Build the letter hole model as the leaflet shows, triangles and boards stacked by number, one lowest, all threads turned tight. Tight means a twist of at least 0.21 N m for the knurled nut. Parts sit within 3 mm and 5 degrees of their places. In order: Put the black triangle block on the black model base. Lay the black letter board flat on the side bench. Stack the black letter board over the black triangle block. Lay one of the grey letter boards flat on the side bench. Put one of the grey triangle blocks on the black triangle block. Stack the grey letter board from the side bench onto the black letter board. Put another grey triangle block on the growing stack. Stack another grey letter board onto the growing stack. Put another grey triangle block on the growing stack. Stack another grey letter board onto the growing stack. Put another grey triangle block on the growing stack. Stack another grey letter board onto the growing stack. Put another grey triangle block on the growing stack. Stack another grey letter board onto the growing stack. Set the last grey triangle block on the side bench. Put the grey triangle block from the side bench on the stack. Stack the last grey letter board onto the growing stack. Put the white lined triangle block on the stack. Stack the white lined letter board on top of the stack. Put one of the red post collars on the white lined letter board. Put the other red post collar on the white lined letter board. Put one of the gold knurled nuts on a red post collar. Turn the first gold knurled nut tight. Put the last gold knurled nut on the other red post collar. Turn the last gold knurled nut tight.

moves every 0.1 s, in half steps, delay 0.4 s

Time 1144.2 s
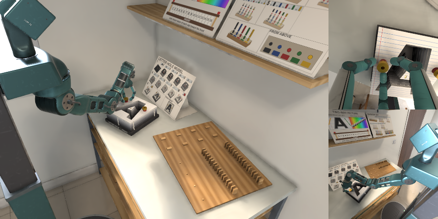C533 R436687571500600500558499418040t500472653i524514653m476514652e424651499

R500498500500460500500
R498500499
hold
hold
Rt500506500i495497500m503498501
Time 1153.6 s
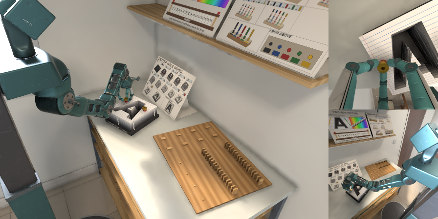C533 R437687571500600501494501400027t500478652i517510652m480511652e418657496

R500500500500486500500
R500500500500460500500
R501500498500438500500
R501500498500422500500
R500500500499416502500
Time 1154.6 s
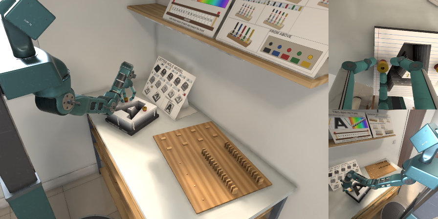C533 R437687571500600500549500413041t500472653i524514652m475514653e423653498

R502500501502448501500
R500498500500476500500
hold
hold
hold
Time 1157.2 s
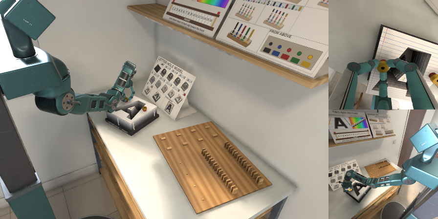C533 R437687571500600500547500412021t500481652i515509652m484509652e423653498

R502498501501524498500t500533478i463478467m539477465
Ri463478467
Rt500533479m538477466
Rm538477465
Rt500518491i479487487m522486486
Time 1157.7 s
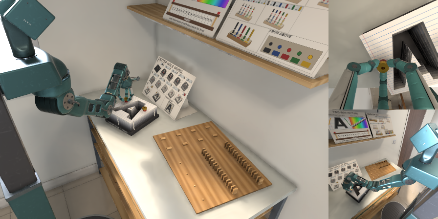C533 R436687571500600500495500400021t500481652i516509652m484509652e418657496

Rt500500499i499500500m501500500
Rt500499500i501500500m499500500
Rt500499500i501501500m499500500
Rt500499499i501501499m500500499
Rt500498499i502501499m500500499
Rt500493500i506504500m495503499
Rm494504499
hold
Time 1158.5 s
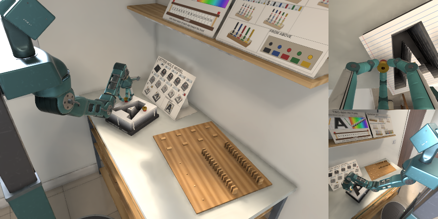C533 R437687571500600501494501400026t500479652i517510653m481511653e418657496

Rm498501500
R500500500500486500500i501501500
R500500500500460500500
R501500498499438502500
R501500498499422502500
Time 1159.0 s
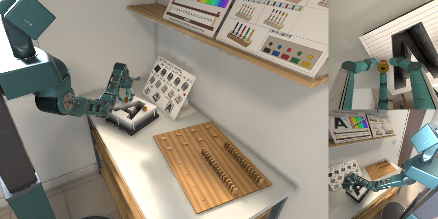C533 R437687571500600500494500400040t500472652i523514652m475515652e418657496

R500500500500416500500
R500500500500416500500
R500498500500414500500
R502498501500414500500
R502500501502420501500
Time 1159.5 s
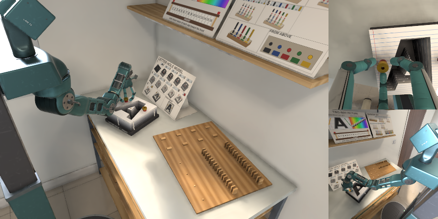C533 R437687571500600500542500409040t500472652i524514652m475514652e423652498

R502500501502428501500
R500500500500448500500
R498498499500474500500
hold
hold
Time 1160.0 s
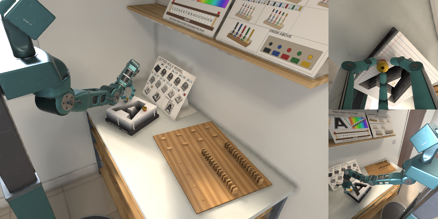C533 R437687571500600500593500464040t500472652i524514652m475514652e428637505

hold
Rt500504500i496498500m504498500
hold
Ri496498500m504498500
Rt500504500i496498500m504498500
Ri496498500m504498500
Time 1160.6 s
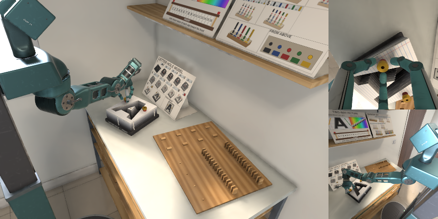C533 R437687571500600501598500481040t500472652i524514652m475514652e429632507

Rt500504500i496498500m504498500
Rt500499500i496498500m504498500
Ri499500500m504498500
Rt500512495i485491492m515492492
Rt500526487i470483478m529483479
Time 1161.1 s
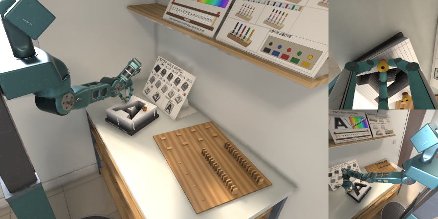C533 R437687571500600500598500481027t500478652i518511653m481511652e429632507

Rt500527485i468481475m531482476
Rt500524488i472484480m527484481
R499498502500514500500t500524487
R499498502500540500500
R500498500500562500500
R500498500500576500500t500525486i472484480m529483479
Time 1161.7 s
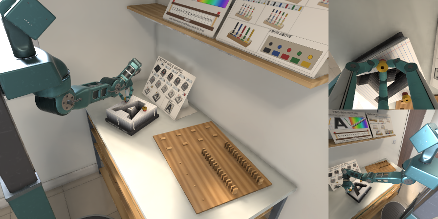C533 R437687571500600500598500481021t500479652i515509651m485509651e429633506

R500498500500584500500t500527484i470483477m531482476
R499498502501586498500t500528484i470483477
R499498502501586498500t500530482i468482474m533480473
R499498502500586500500t500532480i465480470m536479469
R499498502500582500500m537479468
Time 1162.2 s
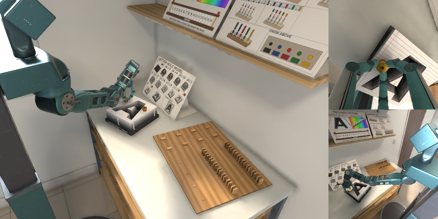C533 R437687571500600500578500437021t500479652i514508651m484509651e427644502

R501498503501574498500i465480470
R499498504501552498500
R499498504501524498500
hold
hold
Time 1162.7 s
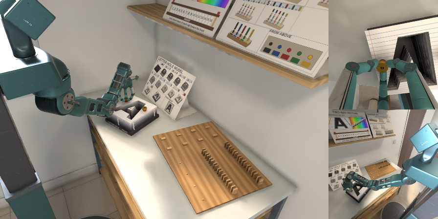C533 R437687571499600500511500401021t500479651i514508651m484509651e420656496

R501498506498500499500t500525486i472484479m529483478
Rt500509496i489494494m511493494
Rt500499500i500500501m500500501
Rt500499500i501500500m499500500
Rt500498500i501500500m499500500
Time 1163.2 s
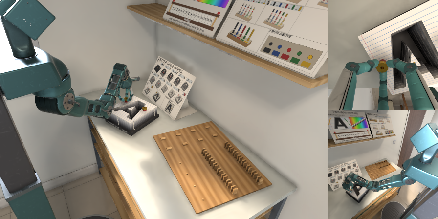C533 R437687571500600500494500400021t500480651i514508651m484509651e418658496

Rt500498500i501500499m500500499
Rt500495500i505503499m496502499
Ri507504499m495503499
R501500498i507504500m494503499
Rt500498501i504502501m497502501
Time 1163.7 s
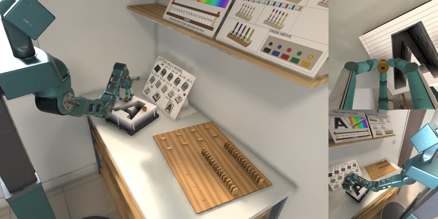C533 R437687571500600500494500400027t500477652i518510652m481511653e418657496

R501500498500496500500
R500500500500474500500
R500500500500448500500
R501500498500428500500
R501500498499418502500
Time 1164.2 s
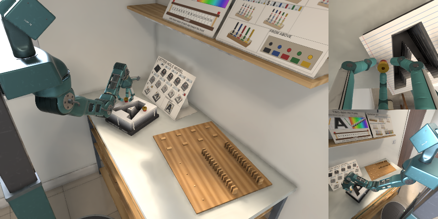C533 R437687571500600500494500400041t500472652i525514652m475515652e418657496

R500500500499416502500
R502500501500414500500
R502500501500414500500
R500498500502416501500
R500498500502422501500
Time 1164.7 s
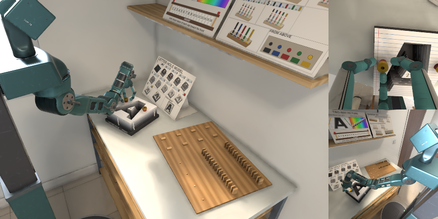C533 R437687571500600500556500417041t500472653i525514652m475514653e424651499

R500500500500436500500
R500500500500462500500
hold
hold
hold
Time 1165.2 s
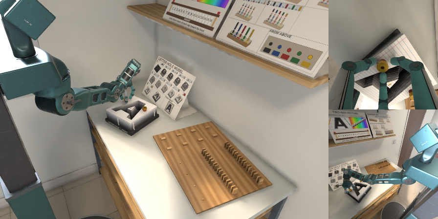C533 R437687571500600500597500475041t500472653i525514652m475514653e429635506

Rt500505500i496498500m505497500
hold
Rt500505500i496498500m505497500
Rt500505500i496498500m505497500
Rt500505500i496498500m505497500
Rt500501500i496498500m505497500
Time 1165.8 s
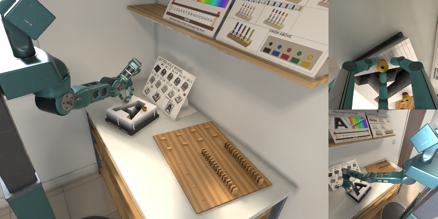C533 R437687571500600500598500481037t500474653i523513652m477513653e429632507

Ri496497500m501499499
Ri496497500
Rt500508497i493496497m509495496
Rt500520491i479488487m525486486
Rt500527485i471483478m532481477
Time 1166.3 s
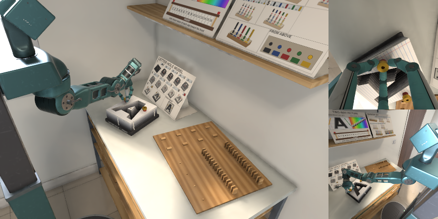C533 R437687571500600500598500481025t500478653i517510653m482510653e429632507

Ri472484479m531482478
R502498501500514500500t500525486
R502498501500540500500
R500498500500562500500i473484480
R500498500500576500500t500528484i469482476m534480474
R502498501500584500500t500525486i473484480m530482478
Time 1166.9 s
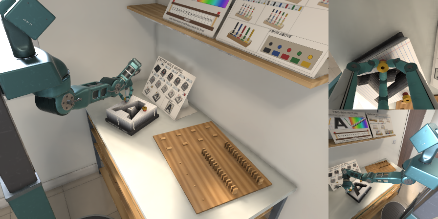C533 R437687571500600500597500477021t500480652i515509652m484509652e429634506

R500498500501586498500
R500498500501586498500t500526485i471483478m532481476
R502498501501586498500t500525486i472484479m531481477
R502498501500582500500i473484480m530482478
R502498501501574498500t500527484i469482476m534480474
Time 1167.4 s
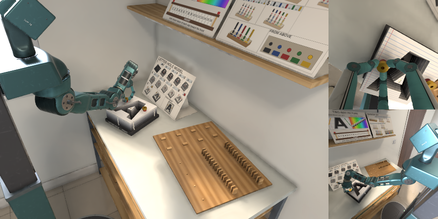C533 R437687571500600499561499420021t500480652i515509652m484509652e424650499

R502498501501552498500t500530482i466481472m537478470
R502498501501524498500t500533479i463479468m540476465
R503496502500506500500m539477465
Rm539477465
Rm539477465
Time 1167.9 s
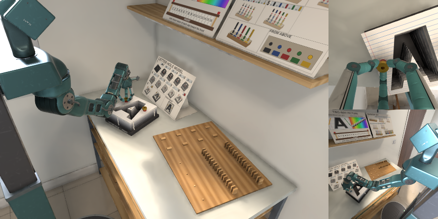C533 R436687571500600500500500400021t500481652i515509652m484509652e419657496

Rt500518491i479488487m523486486
Rt500499500i499500500m501500500
Ri501500500m499500500
R502498501t500499500i501501500m499500500
Rt500499499i501501499m500500499
Rt500497500i502501500m500500499
Rt500493500i506504500m494503499
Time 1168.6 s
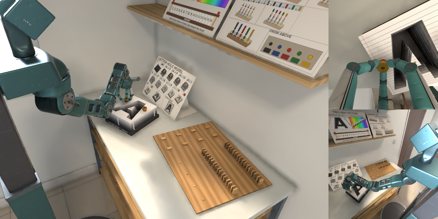C533 R436687571500600500494500400022t500480652i516509652m483510653e418657496

Rm494504499
Ri505503500
Rm498501500
hold
R500502500
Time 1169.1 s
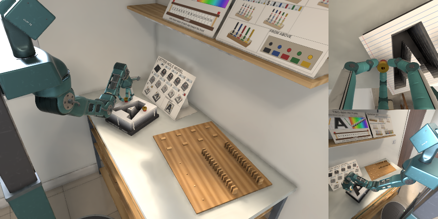C533 R437687571500600500494500400034t500474652i521512652m478513653e418657496

R500502500500486500500
R500502500500460500500m501500500
R501500498500438500500
R501500498500422500500
R502500501500416500500
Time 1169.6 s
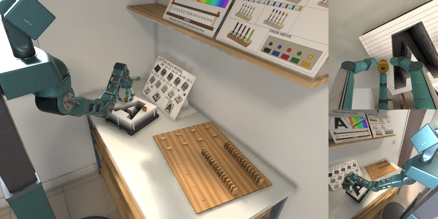C533 R437687571500600500495500400040t500472652i524514652m475515652e418657496

R502500501500414500500
R500498500500414500500
R500498500500414500500
R502498501501420503500
R502500501501428503500
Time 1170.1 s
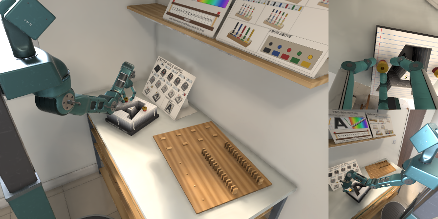C533 R437687571501600500563499422040t500472652i524514652m475514652e425650499

R500500500500448500500
R498500499500476500500
R500500500500494500500
hold
hold
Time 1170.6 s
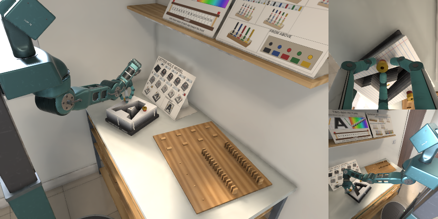C533 R437687571500600500597500475040t500472652i524514652m475514652e429636505

R500500500
Rt500504500i496498500m504498500
hold
Rt500504500m504498500
Rt500504500i496498500m504498500
Rt500504500m504498500
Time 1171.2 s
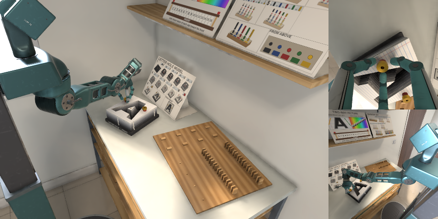C533 R437687571500600500598500481040t500472652i524514652m475514652e429631507

Rt500504500i496498500m504498500
Rt500499500i496498500m504497500
Ri496498500m502499500
Rt500506498i493496497m508496497
Rt500520491i478487486m523487485
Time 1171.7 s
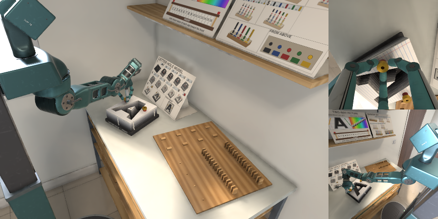C533 R437687571500600500598500481026t500478652i518510652m482511653e429631507

Rt500526487i471483479m530483478
hold
R500498500500514500500
R500498500500540500500m528484480
R500498500501564498500
R500498500501578498500
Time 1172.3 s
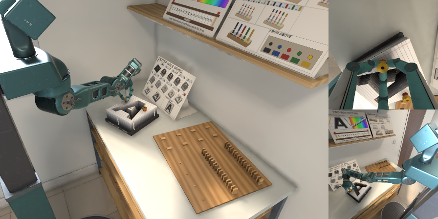C533 R437687571500600500598500481021t500480652i515509652m484509652e429632507

R500498500500584500500
R500498500500586500500
R502498501500586500500
R502498501500586500500
R502498501501580498500t500525486i471484479m531483478
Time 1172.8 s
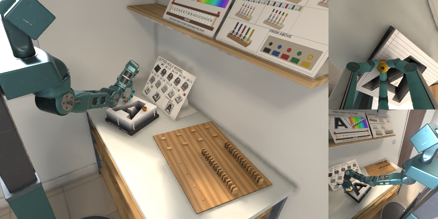C533 R437687571500600500572500431021t500480652i515509652m484509652e426648500

R502498501501572498500t500528483i468482474m534481473
R501498503500552500500t500530481i465480470m537479469
R501498503500526500500t500532480i463480468m538479467
Rt500531480i463480468m538479467
Ri463480468m538479467
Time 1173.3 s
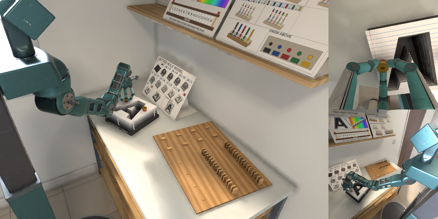C533 R436687571500600500512500401021t500480652i515509651m484509652e420656496

hold
Rt500517492i479488487m522488487
Rt500500501i499500500m501500500
Rt500499500i501500500m499500500
Rt500499500i501501500m499500500
R502500501t500498499i501501499m500500499
Rt500497499i501501499m499500499
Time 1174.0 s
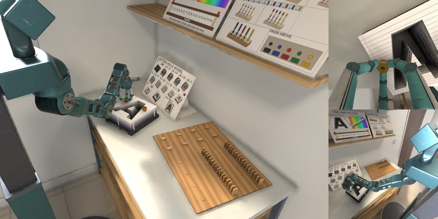C533 R436687571500600500494500400021t500481651i516509652m484509652e418657496

Rt500494500i506504500m495503499
Rm494503500
Ri505503501m495503500
Rt500498501m498501501
R498500499500486500500
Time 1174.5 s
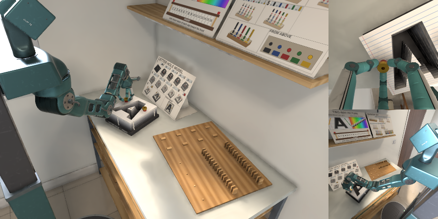C533 R437687571500600500494500400028t500478651i518510652m480511653e418657496

R500500500500460500500
R501500498500438500500m501500500
R501500498500422500500
R500500500500416500500
R502500501500414500500
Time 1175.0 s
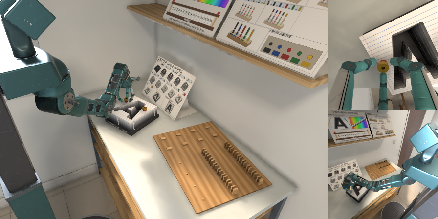C533 R436687571500600500502500400040t500472652i524514652m475514653e419657496

R502500501500414500500
R502500501500414500500
R500498500500420500500
R500498500500428500500
R500500500500448500500
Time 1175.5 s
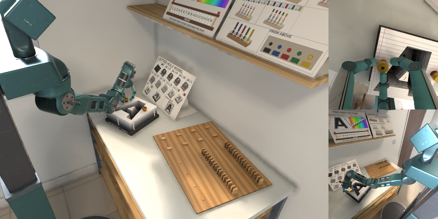C533 R437687571500600500563500422040t500472653i524514652m475514653e425650499

R500500500500476500500
R500500500500494500500
hold
hold
Rt500505500i496498500m505497499
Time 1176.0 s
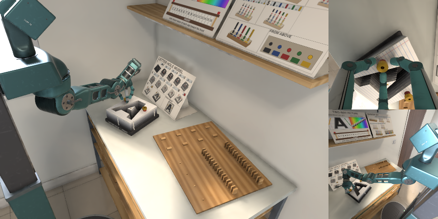C533 R437687571500600500598500479040t500472653i524514652m475514653e429633506

hold
Rt500505500i496498500m505497500
Rt500505500i496498500m504498500
Rt500505500i496498500m504498500
Rt500501500i496498500m505497500
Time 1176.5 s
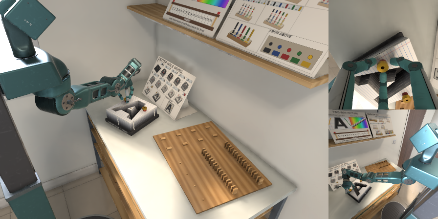C533 R437687571500600500598500481035t500474653i522513652m477513653e429632507

Ri496497500m501500500
Rt500508497i493496496m508495496
Rt500522489i477487485m523487485
Rt500528485i471483478m530483478
R500500500500514500500t500526486i472484480
R503498499500540500500m528483480
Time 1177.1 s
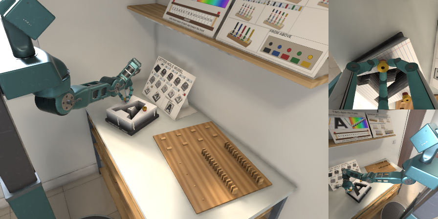C533 R437687571500600500598500481026t500478653i518510653m482510653e429632507

R503498499502562501500
R503498499500578500500t500526485i471483479m530482478
R500498500500586500500t500529483i468481475m533480474
R500498500501586498500t500526485i471483479m530482478
R500498500501586498500t500525486i473484481m528483480
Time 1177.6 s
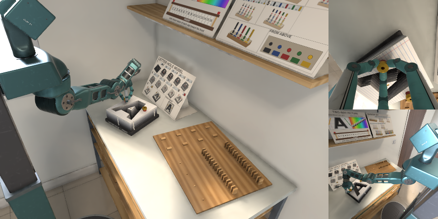C533 R437687571500600500595500468021t500481652i516509651m484509652e428637505

R502498501500586500500m528483480
R502498501500580500500m528483480
R502498501501572498500
R502498501501552498500t500527484i470482477m532481476
R502498501500526500500t500530482i466480473m535479472
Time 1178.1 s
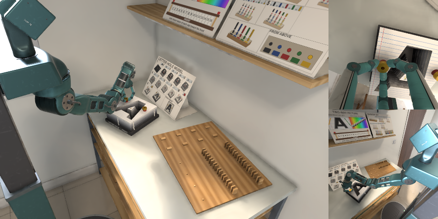C533 R437687571500600500547500412021t500481652i515509651m484509652e423653498

Rt500533478i463479468m538477467
Rt500533479
Ri464479469m538477467
Rt500518491i479488487m522487487
Rt500499500i499500500m501500500
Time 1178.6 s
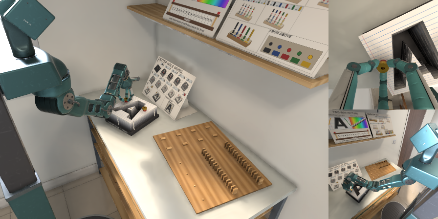C533 R436687571500600500494500400021t500481652i515509651m484509652e418657496

Ri501500500m499500500
R502498501t500499500i501501500m499500500
Rt500499499i501501499m500500499
Rt500498500i502501500m499500499
Rt500493500i506503500m496503499
Rm495503500
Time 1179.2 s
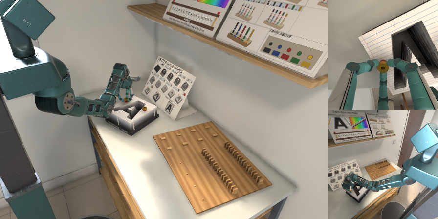C533 R437687571500600500494500400026t500479652i517510652m481511653e418657496

Ri505503500
hold
R498500499500486500500
R498500499500460500500
R501500498500438500500
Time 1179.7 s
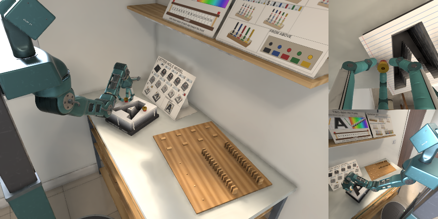C533 R437687571500600500494500400037t500473652i522513652m476514652e418657496

R503500499500422500500i500500501
R502500501500416500500
R502500501500416500500
R500500500500414500500
R500498500502414501500
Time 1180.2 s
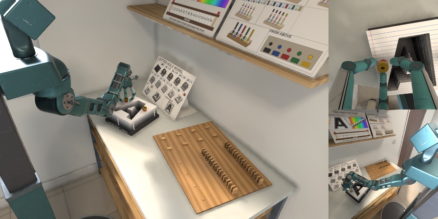C533 R437687571500600500535500406040t500472652i524514652m475514652e422654497

R500498500501418503500
R502500501500428500500
R502500501500448500500
R498500499500474500500
hold
